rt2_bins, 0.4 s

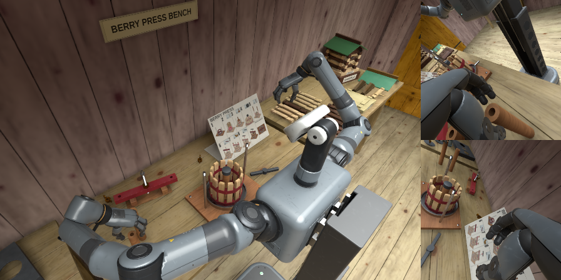R 426 -439 402, 0 0 -100, 62 78 0, 47, tips 17 15 124, 26 79 125, 6 78 124, -13 40 66. L 404 447 215, 0 0 -100, 37 93 0, 50, tips 16 -13 123, 27 -80 125, 6 -80 124, -13 -40 67. Base. Camera -131 520 1057, 58 -49 -66, -66 -76 -1

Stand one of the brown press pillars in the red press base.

0 128 128 128 128 128 128 130 128 128 128 128 128 128 128 128 128 128 128 128 128 128 118 128 128 128 123 128 128 128 128 128 128 128 128 128 128 128 128 128 128 128
